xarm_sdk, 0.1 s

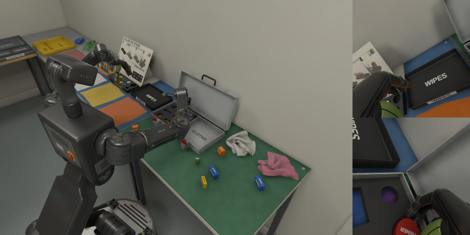R 673 -32 37, 0 -1 -100, 88 48 0, 49, tips 13 5 124, 24 69 125, 7 68 125, -10 43 56, -22 42 51. L 514 301 246, 0 0 -100, -100 0 0, 96, tips 15 12 123, 21 -106 124, 4 -106 125, -13 -107 122, -28 -104 102. Base. Camera -298 -767 937, 61 49 -62, 61 -79 -2
right.set_servo_cartesian([672.9, -32.3, 37.1, -180.0, 0.6, 118.9])
right.set_gripper_position(431)
right.move_thumb(13.2, 4.6, 123.8)
right.move_index(24.3, 68.9, 124.6)
right.move_middle(6.8, 67.6, 125.0)
right.move_ring(-10.2, 42.9, 55.6)
right.move_little(-21.6, 42.1, 50.8)
left.set_servo_cartesian([514.1, 301.3, 245.9, 179.9, -0.1, -90.0])
left.set_gripper_position(850)
left.move_thumb(15.0, 12.0, 123.1)
left.move_index(21.1, -105.6, 124.2)
left.move_middle(4.0, -106.2, 125.3)
left.move_ring(-12.6, -106.9, 121.5)
left.move_little(-28.2, -104.4, 102.2)
base.move(0.0, 0.0, 0.0)

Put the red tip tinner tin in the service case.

right.set_servo_cartesian([672.6, -32.2, 36.6, -179.8, 0.6, 118.8])
right.set_gripper_position(399)
right.move_thumb(13.3, 7.6, 124.7)
right.move_index(24.3, 67.7, 125.4)
right.move_middle(6.9, 67.4, 125.0)
right.move_ring(-10.4, 43.2, 55.3)
right.move_little(-21.5, 41.5, 51.3)
left.set_servo_cartesian([514.2, 301.4, 245.9, 179.9, 0.0, -90.0])
base.move(-0.2, -0.1, 0.0)
